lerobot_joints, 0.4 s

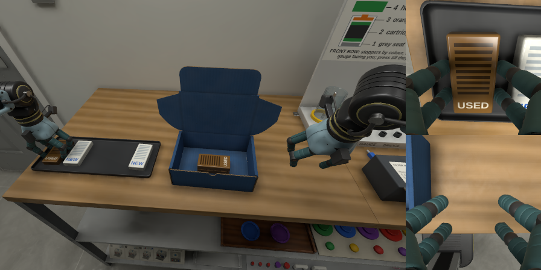R joints 119 65 -108 127 -91 81 -29, 445 -224 992, 31 0 -95, 0 -100 0, 53, tips 18 -35 131, 19 35 131, -19 34 131, -19 -34 131. L joints 99 60 -118 56 -75 76 -95, 524 523 862, 0 0 -100, 3 -100 0, 46, tips 18 31 131, 19 -31 131, -19 -31 131, -19 31 131. Torso joints 645. Base. Camera 135 7 1349, 71 5 -70, 7 -100 0
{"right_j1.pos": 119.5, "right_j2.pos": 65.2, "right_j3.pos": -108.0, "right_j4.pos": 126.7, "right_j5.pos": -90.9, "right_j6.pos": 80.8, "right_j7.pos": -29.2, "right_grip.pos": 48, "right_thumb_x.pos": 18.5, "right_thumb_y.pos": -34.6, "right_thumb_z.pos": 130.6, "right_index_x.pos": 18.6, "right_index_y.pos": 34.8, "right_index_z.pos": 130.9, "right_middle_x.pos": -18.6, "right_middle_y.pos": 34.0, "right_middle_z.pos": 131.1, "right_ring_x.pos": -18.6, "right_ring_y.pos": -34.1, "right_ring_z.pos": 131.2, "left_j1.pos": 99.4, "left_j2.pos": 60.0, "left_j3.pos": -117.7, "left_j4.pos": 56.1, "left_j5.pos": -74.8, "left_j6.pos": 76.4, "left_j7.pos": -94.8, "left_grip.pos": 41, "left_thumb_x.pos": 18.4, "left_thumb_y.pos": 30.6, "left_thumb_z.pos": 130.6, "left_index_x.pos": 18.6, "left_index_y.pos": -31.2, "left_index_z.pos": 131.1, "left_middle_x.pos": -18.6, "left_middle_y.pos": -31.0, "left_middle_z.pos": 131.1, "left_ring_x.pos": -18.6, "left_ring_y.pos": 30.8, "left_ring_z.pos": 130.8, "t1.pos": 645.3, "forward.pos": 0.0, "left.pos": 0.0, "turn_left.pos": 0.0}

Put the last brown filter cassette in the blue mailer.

{"right_j1.pos": 119.5, "right_j2.pos": 65.3, "right_j3.pos": -108.0, "right_j4.pos": 126.8, "right_j5.pos": -90.9, "right_j6.pos": 80.8, "right_j7.pos": -29.2, "right_grip.pos": 48, "right_thumb_x.pos": 18.5, "right_thumb_y.pos": -34.4, "right_thumb_z.pos": 130.3, "right_index_x.pos": 18.6, "right_index_y.pos": 35.1, "right_index_z.pos": 131.0, "right_middle_x.pos": -18.6, "right_middle_y.pos": 34.4, "right_middle_z.pos": 131.2, "right_ring_x.pos": -18.6, "right_ring_y.pos": -34.4, "right_ring_z.pos": 131.2, "left_j1.pos": 106.7, "left_j2.pos": 61.8, "left_j3.pos": -116.5, "left_j4.pos": 60.5, "left_j5.pos": -77.3, "left_j6.pos": 83.6, "left_j7.pos": -91.8, "left_grip.pos": 27, "left_thumb_x.pos": 18.4, "left_thumb_y.pos": 18.4, "left_thumb_z.pos": 127.6, "left_index_x.pos": 18.6, "left_index_y.pos": -10.5, "left_index_z.pos": 126.1, "left_middle_x.pos": -18.6, "left_middle_y.pos": -10.3, "left_middle_z.pos": 126.2, "left_ring_x.pos": -18.6, "left_ring_y.pos": 10.2, "left_ring_z.pos": 125.9, "t1.pos": 645.4, "forward.pos": 0.0, "left.pos": 0.0, "turn_left.pos": 0.0}
